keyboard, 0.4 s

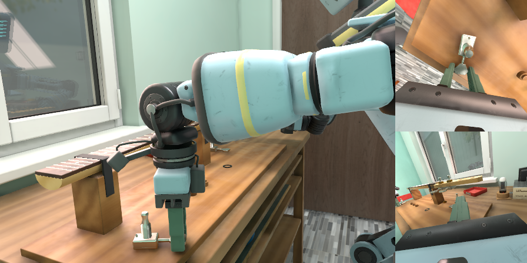R 224 182 1102, -98 -12 -16, -16 -1 99, 0. L -42 257 458, -1 100 0, 3 0 100, 31. Base. Camera 286, -1 19 98, 100 5 0

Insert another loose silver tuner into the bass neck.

L> d9 r38 w18 e1 x31
